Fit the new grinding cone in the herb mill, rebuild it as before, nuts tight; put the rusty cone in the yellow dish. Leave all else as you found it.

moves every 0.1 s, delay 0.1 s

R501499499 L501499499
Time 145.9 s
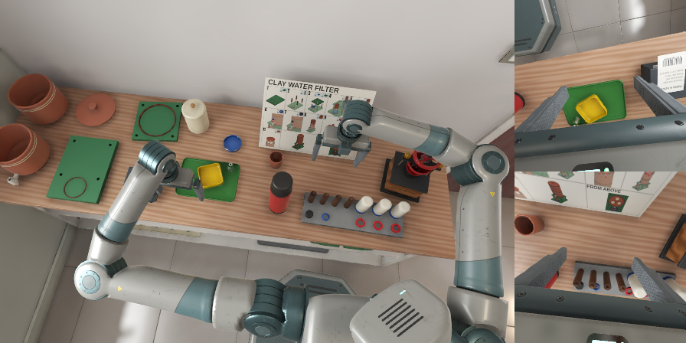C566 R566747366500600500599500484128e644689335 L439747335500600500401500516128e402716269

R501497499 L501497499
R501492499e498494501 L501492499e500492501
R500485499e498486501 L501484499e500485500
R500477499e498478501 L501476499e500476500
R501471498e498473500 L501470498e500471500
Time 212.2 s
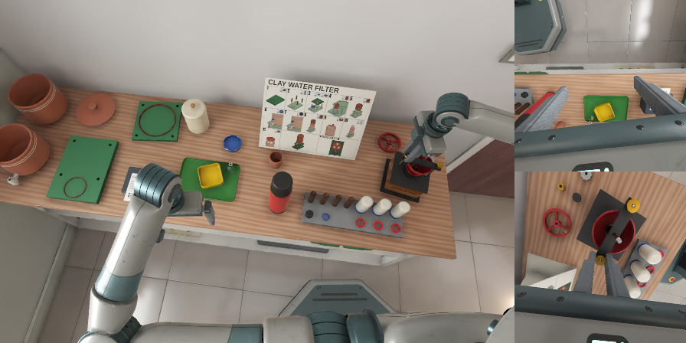C566 R625741368500600500520500402019e702675331 L454712304500600500400500498128e429682232

R501499499500435500500
R501499499500434500500
R501499498500434500500
R501499498500434500500
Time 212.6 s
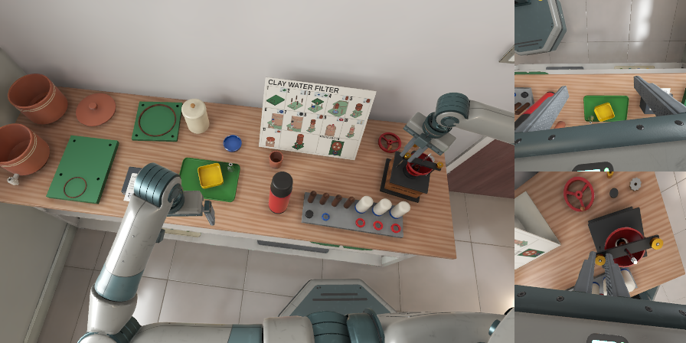C566 R625741368500600500578500438019e702675331 L454712304500600500400500498128e429682232

R501499498500434500500e499500501
R501499498500434500500
R501499498500434500500
R501499498500433500500
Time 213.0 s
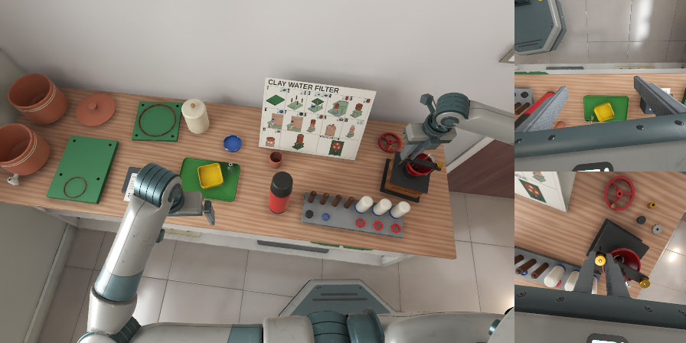C566 R625741368500600500599500515019e702675331 L454712304500600500400500498128e429682232

R501499498500433500500e499500501
R501499498500434500500
R502499498500434500500
R502499499500434500500e499500501
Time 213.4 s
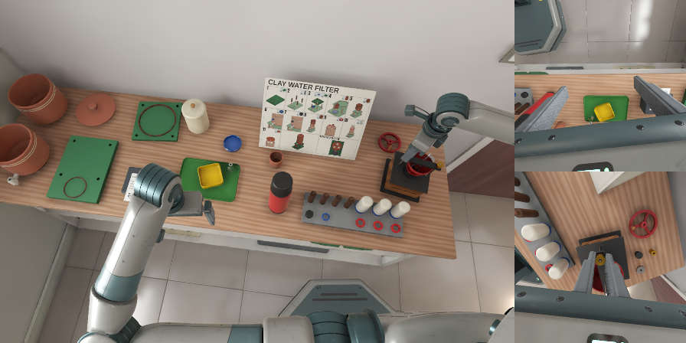C566 R625740368500600500547500588019e702676331 L454712304500600500400500498128e429682232

R502499499500434500500
R502499499500434500500
R502499499500434500500e499500501
R502499499500434500500
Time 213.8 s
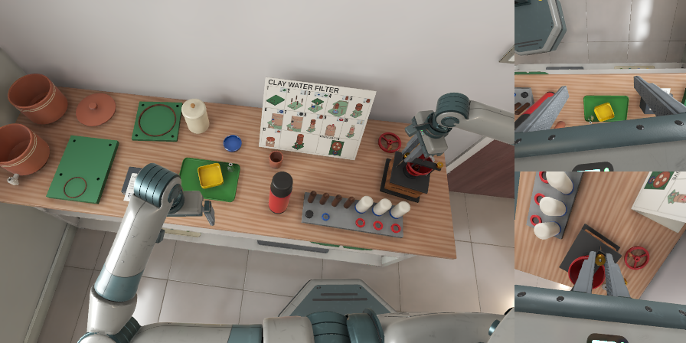C566 R625740368500600500478500597019e702676331 L454712304500600500400500498128e429682232

R502499499500434500500
R502499499500434500500e498499502
R502499499500434500500
R502499499500434500500
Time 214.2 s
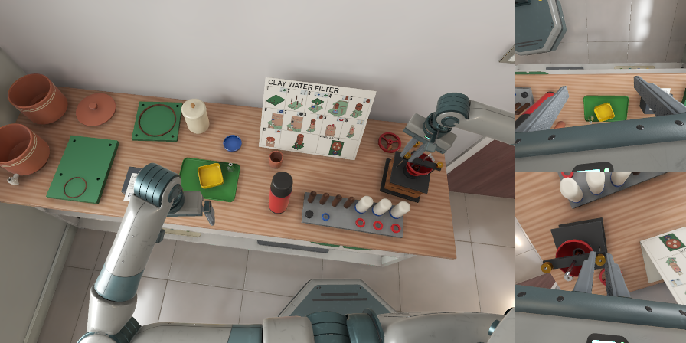C566 R625740368500600500409500541019e702676331 L454712304500600500400500498128e429682232

R501499499500434500500
R501499499500434500500e498499502
R501499499500434500500
R501499499500434500500
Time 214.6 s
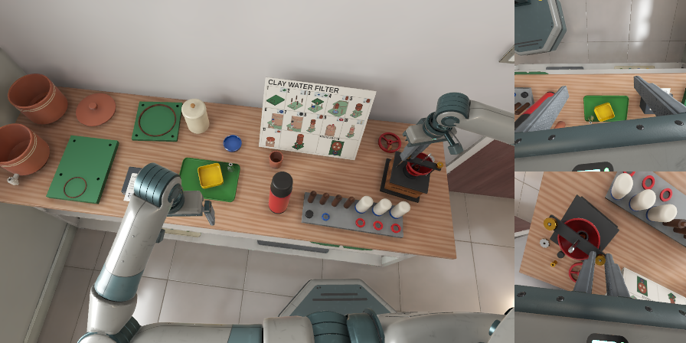C566 R625740368500600500404500471019e702676331 L454712304500600500400500498128e429682232

R501499499500446500500
R501499499500468500500
hold
hold
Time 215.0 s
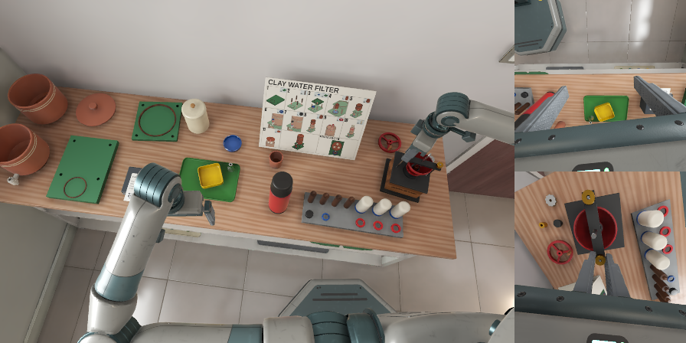C566 R625740368500600500444500417019e702676331 L454712304500600500400500498128e429682232

hold
hold
R501499499500500500512
hold
hold
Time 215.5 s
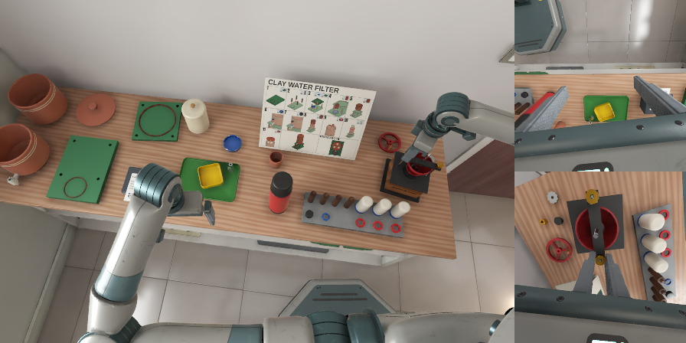C566 R625740368500600500445500417031e702676331 L454712304500600500400500498128e429682232

hold
R501499499500512500500
R501499499501534500500e499498501
R501499499501553500500
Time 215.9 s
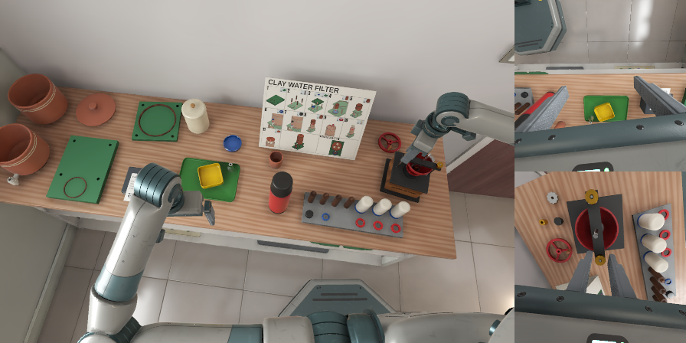C566 R625740368500600500442500419031e702676331 L454712304500600500400500498128e429682232

R501499499500563500500
R501499499500565500500e499499501
R501500499500566500500
R501499499500566500500
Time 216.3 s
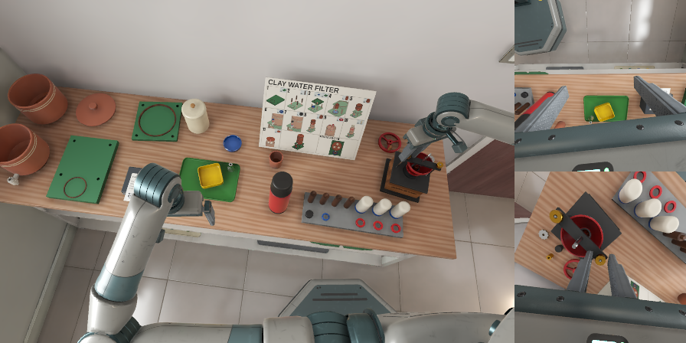C566 R625740368500600500403500476031e702676331 L454712304500600500400500498128e429682232

R501499499500566500500e499500501
R501499499500566500500
R501499499500566500500
R501499499500566500500e498500502
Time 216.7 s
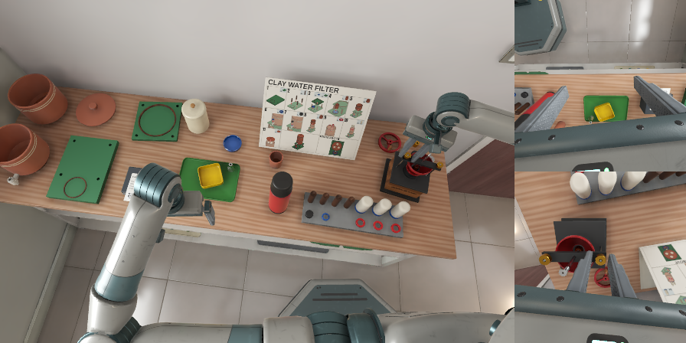C566 R625740368500600500422500563031e702676331 L454712304500600500400500498128e429682232

R501499499500566500500
R501499499500566500500
R501500499500566500500e498500502
R501500499500566500500
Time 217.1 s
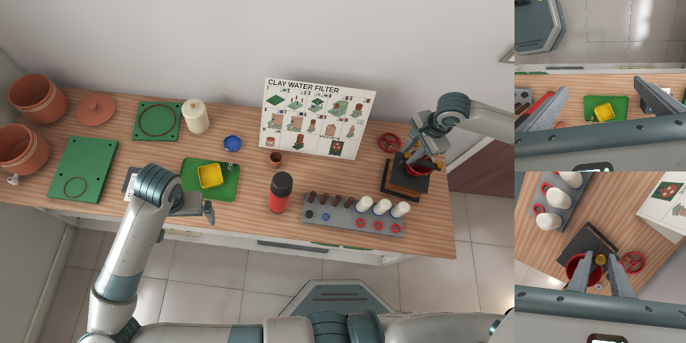C566 R625740368500600500482500598031e702676331 L454712304500600500400500498128e429682232

R501499499500566500500
R500499499500566500500e498499502
R501499499500566500500
R501499499500566500500
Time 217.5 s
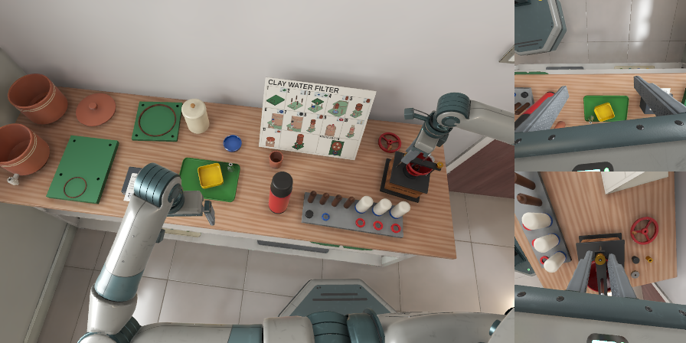C566 R625740368500600500560500580031e702676331 L454712304500600500400500498128e429682232

R501499499500566500500
R501499499500566500500e498499502
R500499499500566500500
R501499499500566500500
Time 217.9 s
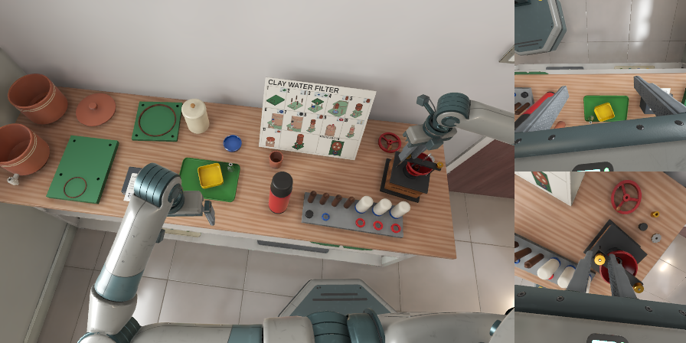C566 R625740368500600500599500511031e702676331 L454712304500600500400500498128e429681232

R501499499500567500500e499500501
R501499499500567500500
R501499499500566500500
R500500499500566500500e499499501
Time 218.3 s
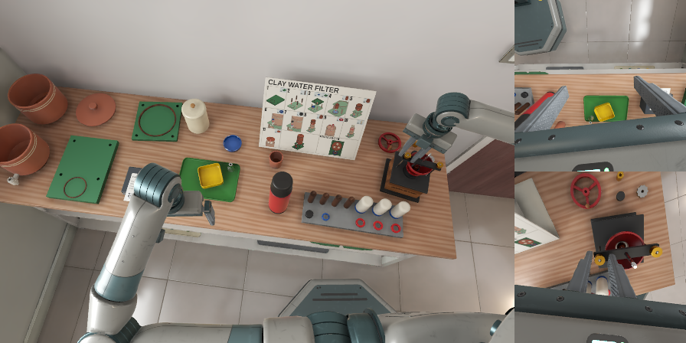C566 R625740368500600500568500427031e702675331 L454712304500600500400500498128e429681232

R501500499500566500500
R501499499501554500500
R501499499501532500500
hold
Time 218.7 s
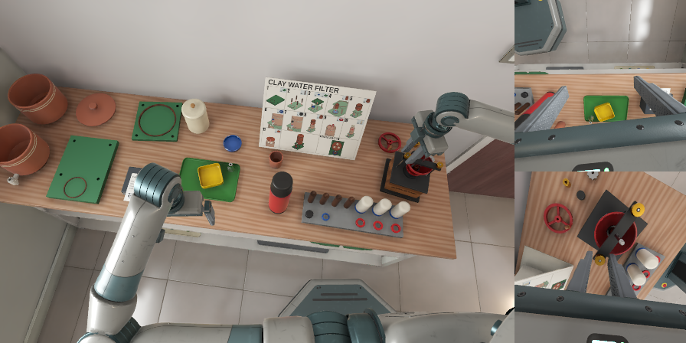C566 R625740368500600500507500400031e702675331 L454712304500600500400500498128e429681232

hold
hold
hold
R501499499500500500469
hold
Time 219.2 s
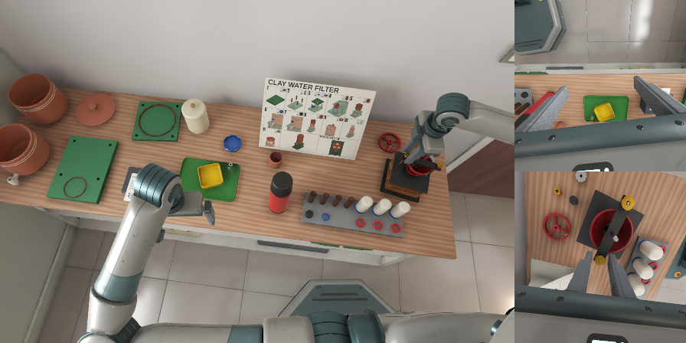C566 R625740368500600500496500400031e702675331 L454712304500600500400500498128e429681232

hold
hold
R501499499500488500500
R501499499500466500500
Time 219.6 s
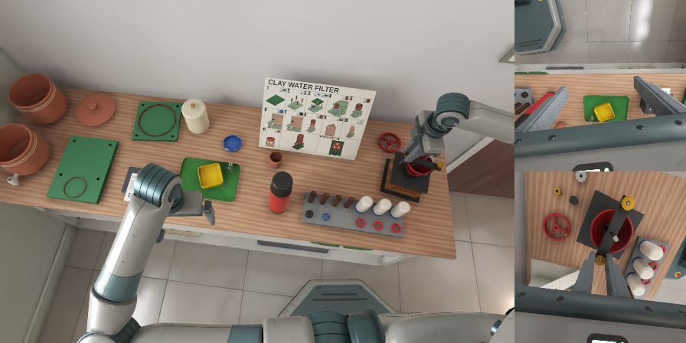C566 R625740368500600500496500400019e702675331 L454712304500600500400500498128e429681232

R501499499500446500500e499500501
R501499499499437500500
R501499499499435500500
R501499499499434500500e499500501
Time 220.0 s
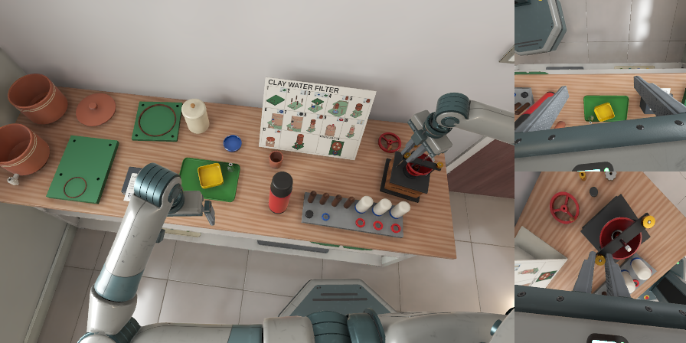C566 R625740368500600500548500412019e702675331 L454712304500600500400500498128e429681232

R501499499499434500500
R501499498499434500500
R501499498500434500500
R501499498500434500500e499500501
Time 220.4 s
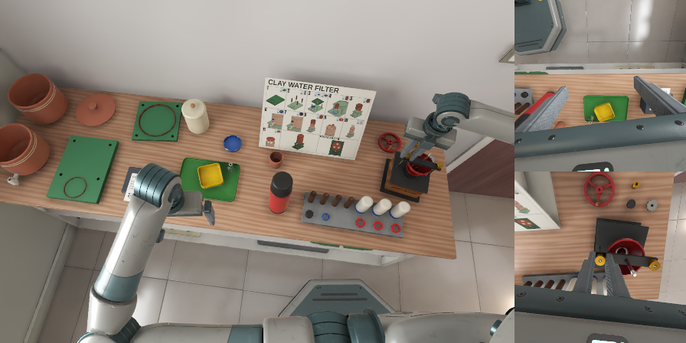C566 R625740368500600500597500475019e702675331 L454712304500600500400500498128e429681232

R501499498500434500500
R501499498500434500500
R502499498500434500500e498500502
R502499498500434500500
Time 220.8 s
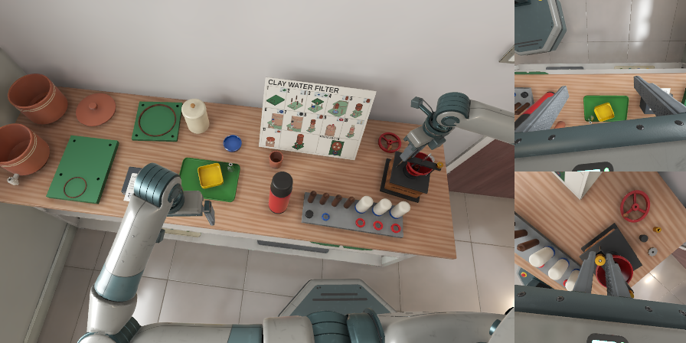C566 R625740368500600500585500553019e702676331 L454712304500600500400500498128e429682232

R502499499500434500500
R502499499500434500500e498500502
R502499499500434500500
R502499499500434500500
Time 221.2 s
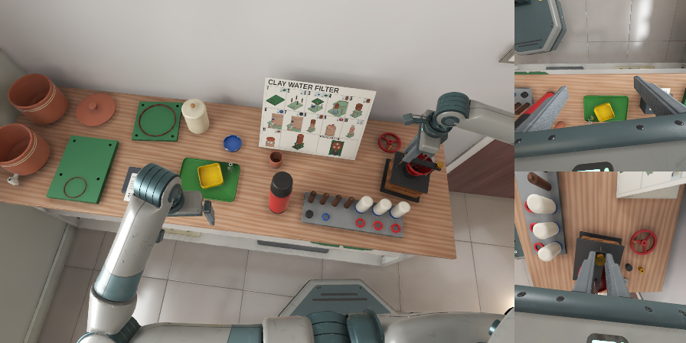C566 R625740368500600500519500598019e702676331 L454712304500600500400500498128e429682232

R502499499500434500500e498500502
R502499499500434500500
R502499499500434500500
R502499499500434500500e499500501
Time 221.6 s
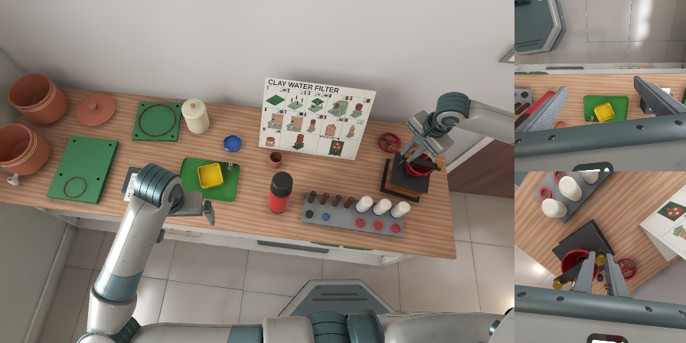C566 R625740368500600500433500574019e702676331 L454712304500600500400500498128e429682232

R502499499500434500500
R502499499500434500500
R502499499500433500500e499500501
R502499499500433500500
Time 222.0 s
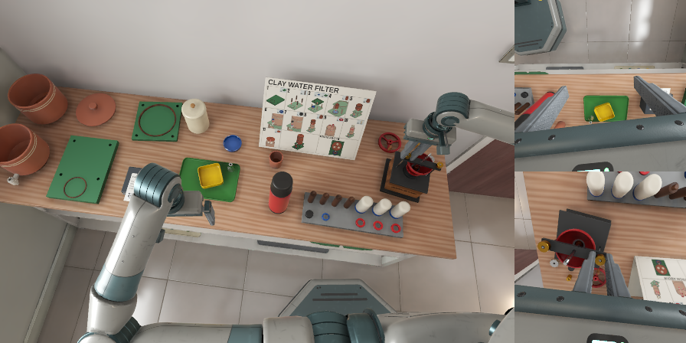C566 R625740368500600500401500512019e702676331 L454712304500600500400500498128e429682232

R501499499500434500500
R501499499500434500500e499500501
R501499499500446500500
R501499499500468500500
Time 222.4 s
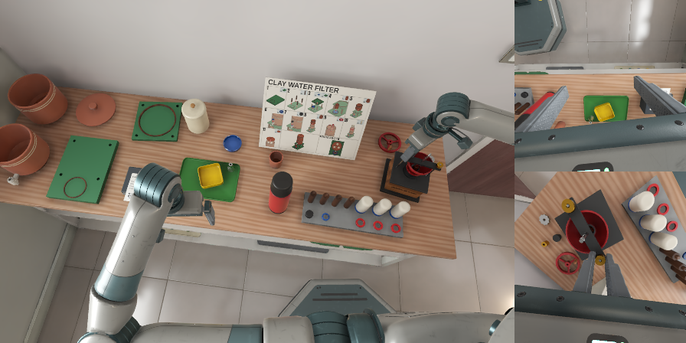C566 R625740368500600500424500435019e702676331 L454712304500600500400500498128e429682232

hold
hold
hold
R501499499500500500511
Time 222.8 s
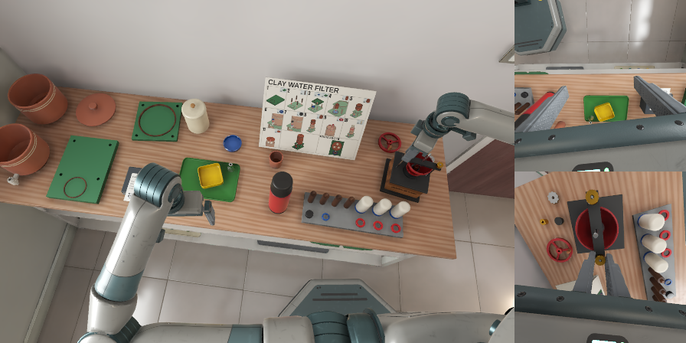C566 R625740368500600500445500417019e702676331 L454712304500600500400500498128e429682232

hold
hold
hold
R501500499500504500500
R501500499500523500500
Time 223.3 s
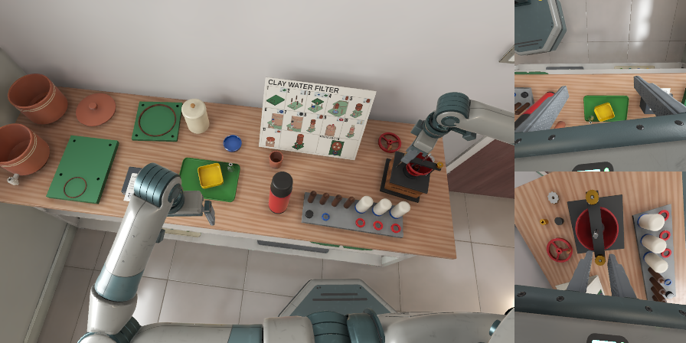C566 R625740368500600500445500417030e702676331 L454712304500600500400500498128e429682232

R501499499500544500500
R501499499500559500500e499499501
R501499499500564500500
R501499499501566500500
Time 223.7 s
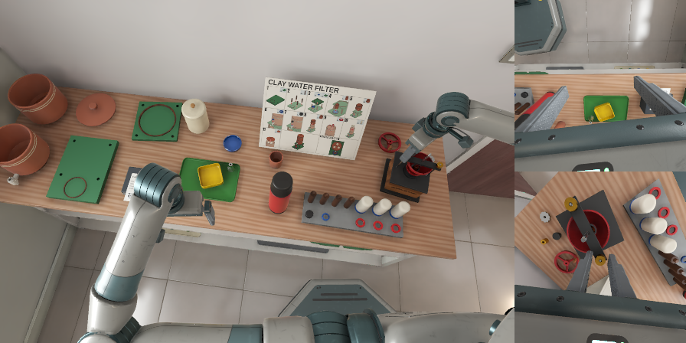C566 R625740368500600500410500456030e702675331 L454712304500600500400500498128e429682232

R501499500501566500500e499500501
R501499499500566500500
R501499499500566500500
R501499499500566500500e499500501
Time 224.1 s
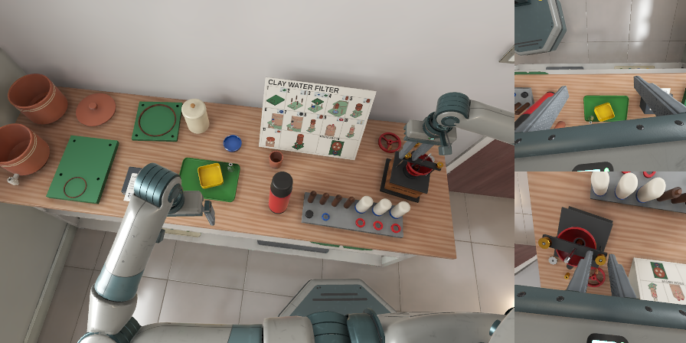C566 R625740368500600500407500536030e702676331 L454712304500600500400500498128e429682232

R501499499500566500500
R501499499500566500500
R500499499500566500500e498499502
R501500499500566500500
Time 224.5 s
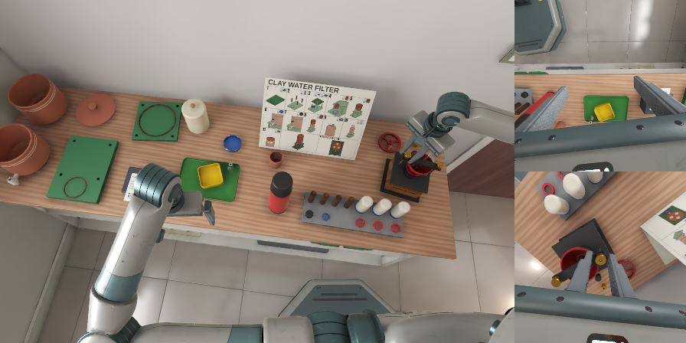C566 R625740368500600500463500593030e702676331 L454712304500600500400500498128e429682232

R501499499500566500500
R501499499500566500500e499500501
R501499499500566500500
R501499499500566500500
